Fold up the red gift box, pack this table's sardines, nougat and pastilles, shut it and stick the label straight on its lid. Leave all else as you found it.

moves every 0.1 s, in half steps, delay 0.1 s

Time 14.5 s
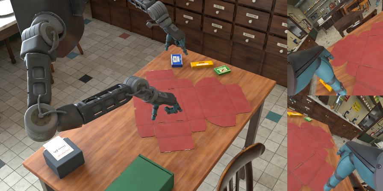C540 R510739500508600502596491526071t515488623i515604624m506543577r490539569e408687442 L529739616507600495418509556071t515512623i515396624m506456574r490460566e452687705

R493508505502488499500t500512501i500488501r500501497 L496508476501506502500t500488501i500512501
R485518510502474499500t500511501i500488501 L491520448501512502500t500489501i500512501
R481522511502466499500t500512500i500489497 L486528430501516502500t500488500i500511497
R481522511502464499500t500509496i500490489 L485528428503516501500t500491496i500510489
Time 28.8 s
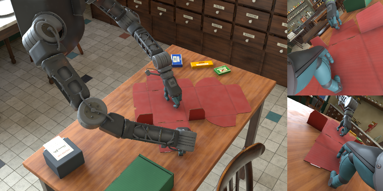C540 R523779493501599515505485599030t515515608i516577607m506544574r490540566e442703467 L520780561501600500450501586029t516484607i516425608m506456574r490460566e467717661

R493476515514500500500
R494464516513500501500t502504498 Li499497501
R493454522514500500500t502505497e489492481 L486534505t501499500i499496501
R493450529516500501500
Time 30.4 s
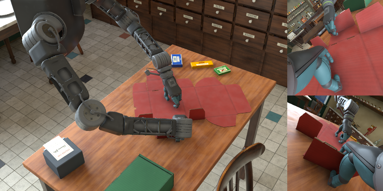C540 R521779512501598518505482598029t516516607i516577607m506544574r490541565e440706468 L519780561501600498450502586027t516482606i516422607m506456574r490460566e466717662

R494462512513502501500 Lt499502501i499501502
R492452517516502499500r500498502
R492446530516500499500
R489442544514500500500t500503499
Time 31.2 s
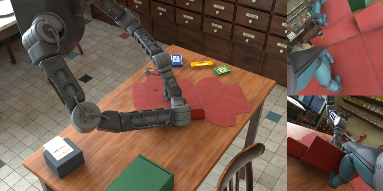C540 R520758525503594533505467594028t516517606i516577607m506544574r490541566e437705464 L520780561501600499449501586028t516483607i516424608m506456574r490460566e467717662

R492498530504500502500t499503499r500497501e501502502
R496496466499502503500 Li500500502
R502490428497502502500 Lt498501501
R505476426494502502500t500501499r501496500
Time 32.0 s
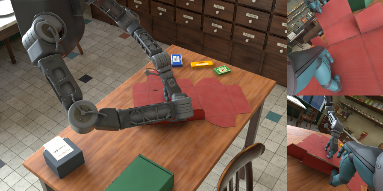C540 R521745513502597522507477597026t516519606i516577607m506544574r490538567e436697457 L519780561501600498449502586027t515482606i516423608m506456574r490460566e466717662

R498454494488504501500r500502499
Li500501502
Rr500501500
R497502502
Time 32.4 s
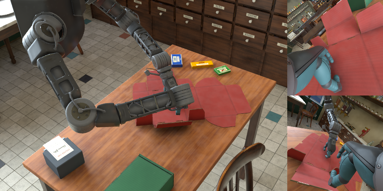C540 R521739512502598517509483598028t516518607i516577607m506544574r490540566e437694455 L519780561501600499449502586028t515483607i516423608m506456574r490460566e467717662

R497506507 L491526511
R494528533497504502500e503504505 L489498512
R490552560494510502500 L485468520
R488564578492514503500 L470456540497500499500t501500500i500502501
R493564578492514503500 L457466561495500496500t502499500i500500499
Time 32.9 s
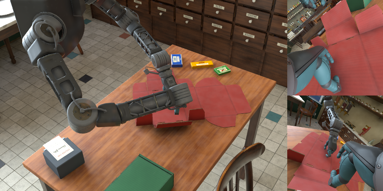C540 R520747520501599514513486598028t516518607i516577607m506544574r490540566e437697458 L517776563500600499450501586028t513484607i516424609m506456574r490460566e465716667

R494564577491514501500 L441488577493500497500t502499499i500500498
R492566576491514501500 L435498581493502497500i500499498
R491564579493512500500 L436502583493502497500
R493564578493512500500 L439504581492502496500t501500500
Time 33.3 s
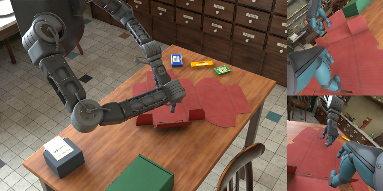C540 R519760536501600508524492597028t516518607i516577607m506544574r490540566e440703465 L505773579503600495450506586027t516483606i516424608m506456574r490460566e454711686

R493564575491514501500 L439504581492500496500
R494564572492514503500 L436504580493500497500
R495562559494510502500 L441510577493500497500
R497560541496506501500 L450518566
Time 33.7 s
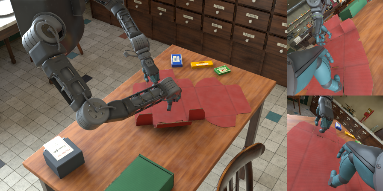C540 R517773551499600502533498595028t516518607i516577607m506544574r490540566e443709474 L492773596506599490451512586028t516483607i516423607m506456574r490460566e442700702

R498554518497504499500 L469532536497502499500
R499544503e500508514 L488540508
R499530496 L502528489
R496530498i500500501 L501512484
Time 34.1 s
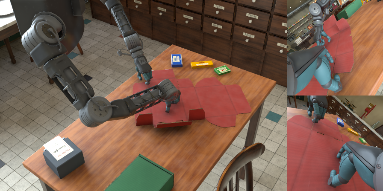C540 R518780555500600500535500594027t518519606i516577607m506544574r490540566e444710478 L487780602507599487451514586027t516483607i516423607m506456574r490460566e439698704

Rt497498501i500500501 L500504483
Rt496498501 L501502480499498498500
L500496483493498497500
Rt495499501 L498488487487500495500
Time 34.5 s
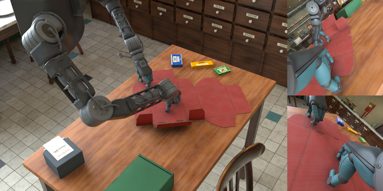C540 R518780555500600500535500594027t519517606i516576607m506544574r490540566e444710478 L487780600507599488451514586030t515485607i516423607m506456574r490460566e439701703

Ri500501502 L499476488478500489500t502497499
Rt496499501 L499464491473500485500t502496498
L497456485477500487500
L499452477482500491500t502496497
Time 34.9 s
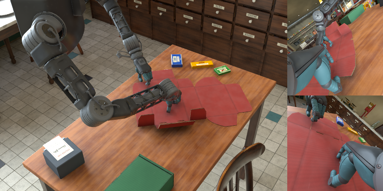C540 R518780555500600500535500593027t516517606i516575607m506544574r490540566e444710478 L487775598515596474453530583029t515485607i516423607m506456574r490460566e434699705

Ri499502502 L502454464489498495500t502496498
L504460456
Ri499503502 L509476438
L511494424t501498499
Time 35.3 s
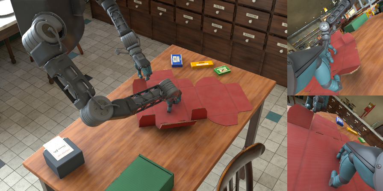C540 R519780555501600500536500593027t514517607i516575607m506544574r490540566e444710478 L488765592517594469454535581026t516481606i516423607m506456574r490460566e434701704

L513514416502498499500e523568438
Rt502499501 L513536416507498503500t499504501e525574427
Ri499503502 L509550426513498508500t498507503
Rt503498501i499503502 L502542436517500510500t499504501
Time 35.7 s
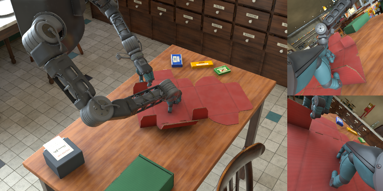C540 R519780555501600500535499594027t512518606i516576607m506544574r490540566e444711478 L490767575516595472453532582025t517480605i516423607m506456574r490460566e440715690

L500550454516500509500t499504501
Rt504498501 L498550470511500505500
Rt505498501 L496534488
L496510501
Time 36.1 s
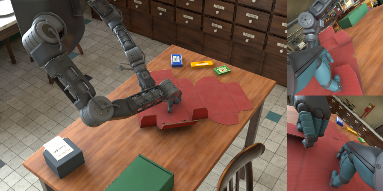C540 R519780555501600500535499594027t513518606i516576607m506544574r490540566e444711478 L491777566510598481451521585028t516483607i516423607m506456574r490460566e443721680

Rt506497501i499504503 L494478519496500498500
L492452537492500496500
Rt507497501 L490440553492500496500
Rt508497501 L492444559493500497500
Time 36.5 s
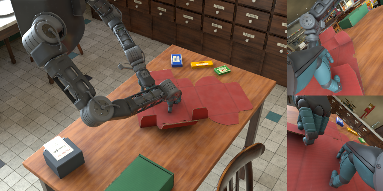C540 R519780555501600500535499594027t513518606i516576607m506544574r490540566e444711478 L491771571513597478452525584029t516484607i516423607m506456574r490460566e442716687

L490456567t500499500
L489464576500502500500
Rt509497500 L488452567511510505500
Ri499505502 L489440551518518509500
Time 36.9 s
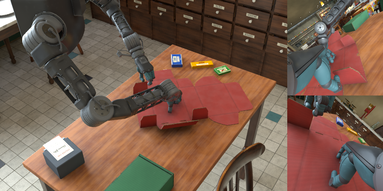C540 R519780555501600500534499594027t514518606i516576607m506544574r490540566e445711478 L489761584513596477453526584028t516483607i516423607m506456574r490460566e442702701

Rt509497500 L493456529515514507500
Rt509497500 L491484511506506505500
R478532500i498505502 L489502502
hold
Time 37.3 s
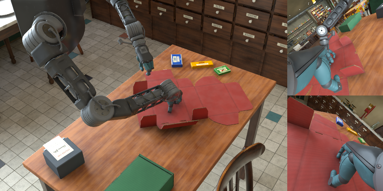C540 R520780555501600500534499594027t516518606i516577607m506544574r490540566e445711478 L488753589507598484459518589028t516483607i516423607m506456574r490460566e446696703

Ri498504503
Rt507496501
L492502503
Rt506496501 L489502505
hold
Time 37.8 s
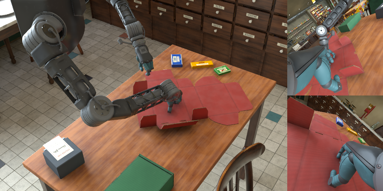C540 R520780555501600501534499594027t516518606i516577608m506544574r490540566e445711478 L488753589507598484459518589028t516483607i516423607m506456574r490460566e446695704

hold
hold
Rt505496501 L533510516500496500500
L572516531501494502500
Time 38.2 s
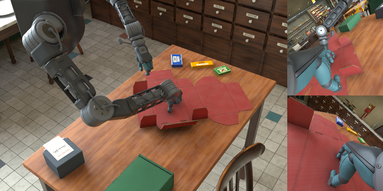C540 R520780555501600501534499594027t516518606i516576608m506544574r490540566e445711478 L490754590507598484458518589028t516483607i516423607m506456574r490460566e446695704

L592518539503492501500
L590518535503492501500
L587520535502492503500
Rt505496501 L590518535502492503500
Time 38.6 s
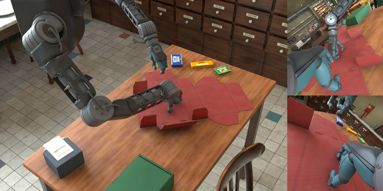C540 R520780555501600501535499594028t516517606i516576608m506544574r490540566e445711478 L511757598507599486453516587028t516483607i516423607m506456574r490460566e452693702

Rt504496501 L590520535503492501500
L586524533503492501500
L578538532503492501500
L568556528501494502500
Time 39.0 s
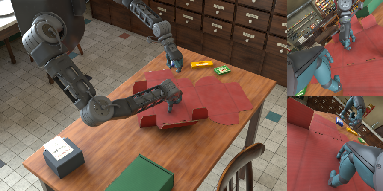C540 R520780555501600501535499594028t516517606i516576608m506544574r490540566e445711478 L530762605508599488448514584028t516483607i516423607m506456574r490460566e458695697

L549572522500496500500
L532576515500496500500
Ri499505502 L510570508
Rt504496501 L498554501e508516480
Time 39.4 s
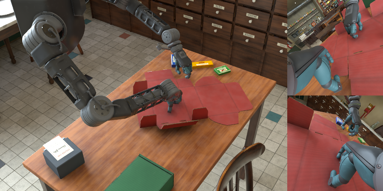C540 R520780555501600501535499594028t516517606i516576608m506544574r490540566e445711478 L539777608507599488445514582028t516483607i516423607m506456574r490460566e461701691

L495530493502500499500
Ri499505502 L497510485
L495510479
L492508478
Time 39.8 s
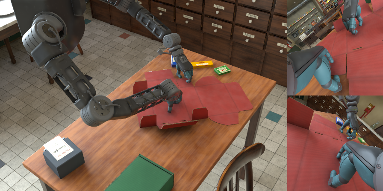C540 R520780555501600500535499594028t516517607i516576608m506544574r490540566e445710478 L540779606508599489445514583028t515483607i516423607m506456574r490460566e463702688

Rt503497501 L490502482493500497500
Ri499505502 L490494485485500493500t502498499
L490482485478502489500
L490468482473502485500t504496498
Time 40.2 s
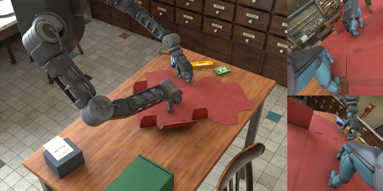C540 R520780555501600500535499594029t515517607i516577608m506544574r490540566e445710478 L540778605512598482446522582030t513485608i516423607m506456574r490460566e461702690

L491456477475500485500t505496498
Rt504498501 L493454466482498491500t506495497
L495456455t506494497
L497464446494500499500t507495497
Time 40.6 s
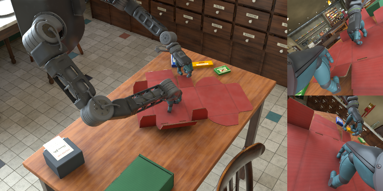C540 R519780555501600500535500594030t516516607i516577608m506544574r490540566e444710478 L541768602520594472448535578028t513483606i516423607m506456574r490460566e459701692

L501482431
Rt502499501i499502501 L505502416t506499499
Rt501503500i501496499m500500499r500500499 L505526412501498502500t503503501
Rt501506499i501493498m500500497r500500497 L502544418505498504500t500508503
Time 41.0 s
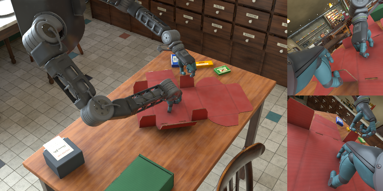C540 R519780555501600500535500594029t516517607i516578607m506544574r490540566e444711478 L543765587518594471449534579023t520478604i516423607m506456574r490460566e464705684

L508532427512498506500t499505502
Ri500497500m500500497r500500497 L508540441518498509500t499504501
Rt502501501i500501501m500500497r500500497 L505550455516498509500t498503501
Rt502500501i500502501m500500497 L502550472510500508500t497502500
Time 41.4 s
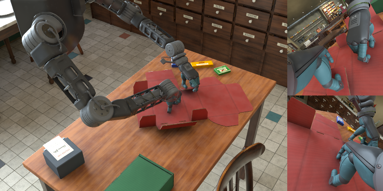C540 R519781554501600499535501594022t515520605i517572606m506544570r490540562e444710478 L545774573513597480446524581028t519483606i516423607m506456574r490460566e469712669

Rt501499501i499503502m500500497r500501498 L498534489
Rm500500499 L497510502t498501500
Rt501498501m500500501r500500501 L492488520498500497500t498501500
Ri499504502m500500502r500500502 L490460538493500493500t498501500
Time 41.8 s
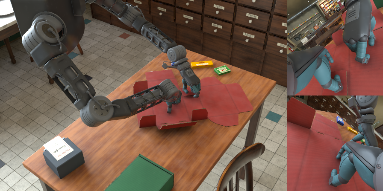C540 R519781554501600499535501594023t515520606i517572606m506544568r490541560e444710478 L545776572511598482446521582028t516484607i516423607m506456574r490460566e470712667

Rm500500503r500500503 L491442554490500492500
Rr500500502 L489444561492500496500
Rm500500502 L487456570t500499500
Rr500499501 L484462576501502502500t501499500
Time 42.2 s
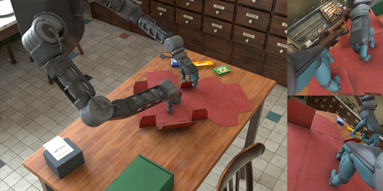C540 R519781554501600499535500594024t515519606i517573606m506544571r490541563e444710478 L543764584515596477447528580029t515484607i516423607m506456574r490460566e466707681

Rm500500501 L484452569510510508500
Rm500500501r500500501 L487438552517518510500
L492454530513514508500
Rr500500501
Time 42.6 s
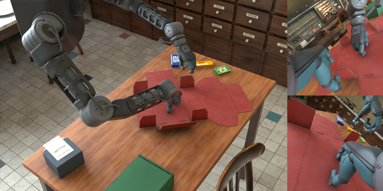C540 R519780554501600499535500594024t515519606i517573606m506544572r490540564e444710478 L541754594509598484453519586028t516483607i516423607m506456574r490460566e466698689

hold
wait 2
Rm500500501
L499502506
hold
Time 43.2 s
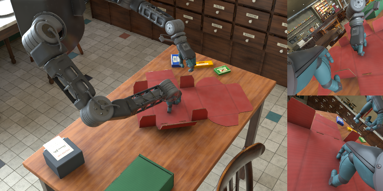C540 R519781554501600499535500594024t515519606i517573606m506544573r490540565e444710478 L541754594508598484453518586028t516483607i516423607m506456574r490460566e466698689

hold
L498500504
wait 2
L468510534503506501500
L439518564504512502500
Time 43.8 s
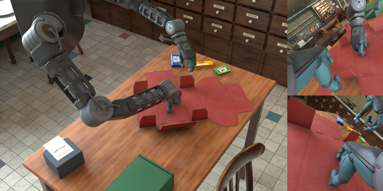C540 R519781554501600499535500594024t515519606i517573606m506544573r490540565e444711478 L540754596508598485454518587028t516483607i516423607m506456574r490460566e465697691

L425524581504516502500
L425522578501516502500
L425522578501516502500
L427524577502516503500
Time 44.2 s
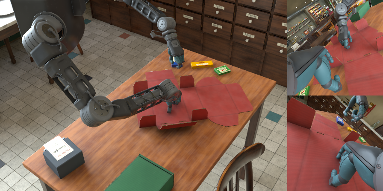C540 R519781554501600499535500594024t515519606i517573606m506544573r490540565e444710478 L524759612506599486464516592028t516483607i516423607m506456574r490460566e454689703

L432538571502516503500
L441554562502514503500
L456570545501510502500
L472576529501506502500e494518495
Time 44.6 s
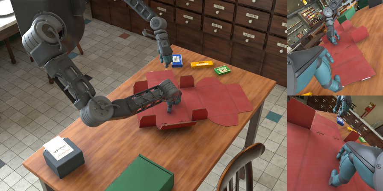C540 R519781554501600499535500594024t515519606i517573606m506544573r490540565e444710478 L513769625504599487473514595028t516483607i516423607m506456574r490460566e447685708

L484570516
L495554506
R486530507 L497532492
L499510484502500499500
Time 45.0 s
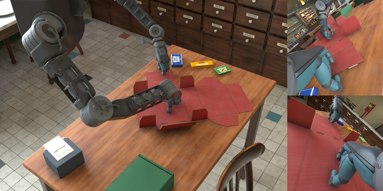C540 R519780554501600499535500594024t515519606i517573606m506544573r490540565e444710478 L512779626503599487473513595028t517483607i516423607m506456574r490460566e447690706

R485530510 L499508477
R485530513 L496508476
L493500483492500498500
L493492486486500497500t499498499
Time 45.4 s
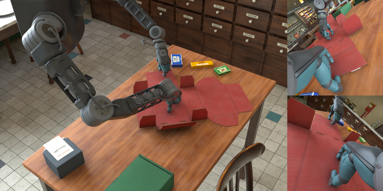C540 R519780556501600499535500594025t514519606i517573606m506544573r490540565e445711478 L512779623504599487474513596030t516485607i516423607m506456574r490460566e448691705

R483530504 L494478485484500499500t499496498
L496464483486500497500
L497452478485500496500t501494497
R485530496 L497446468483500497500
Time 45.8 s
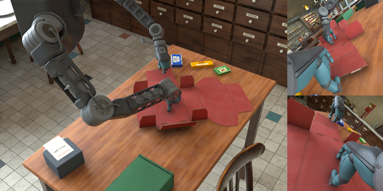C540 R519780556501600500535500594024t514519606i517573606m506544573r490540565e445711478 L512773622507598479474522594031t515486608i516423607m506456574r490460566e446689707

R485530493 L500446454484500499500t501493497
R486530490 L501452438489500498500t501493497
L503466420498500501500t501493497
R485530489 L503490413508500504500e547520470
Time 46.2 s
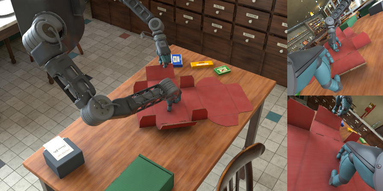C540 R519781556501600500535500594024t514520606i517574606m506544573r490540565e445710478 L514761614508596474474527593024t517479605i516423607m506456574r490460566e448688707

L499536442511500505500e538530467
L496576483509500503500t499503501e517538471
L490594507507500503500t499506502e505540475
L492586506508500504500t499503501r500501504
